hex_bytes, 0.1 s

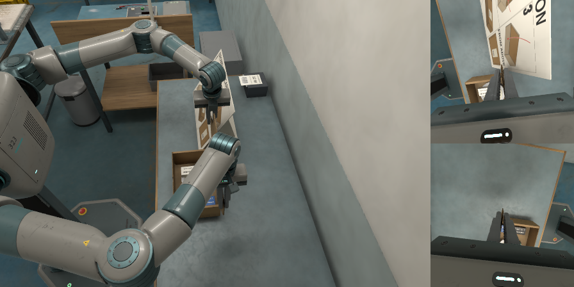R 31 833 389, 2 99 -14, -99 0 -12, 8. L -11 834 753, -2 99 13, 99 0 11, 10. Base. Camera 1050, 0 80 61, 100 -1 0

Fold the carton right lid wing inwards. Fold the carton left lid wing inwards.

800800800800800800F638017F8803816804804F1B800800800
